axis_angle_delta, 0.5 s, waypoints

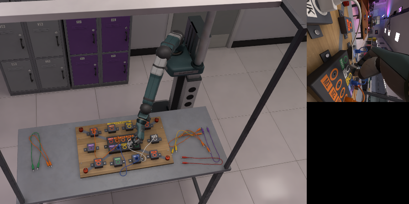R 486 610 71, 65 13 -75, -9 99 9, 0, tips 21 38 124, 16 57 124, 7 45 62. Base. Camera 790 1686 1846, -22 -60 -77, -97 24 10

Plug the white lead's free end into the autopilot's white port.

position: -0.2 -0.1 0.4; thumb: -0.2 1.0 -0.4; index: 0.1 -1.0 -0.4; middle: 0.0 0.0 0.0
base: 0.0 0.0 0.0
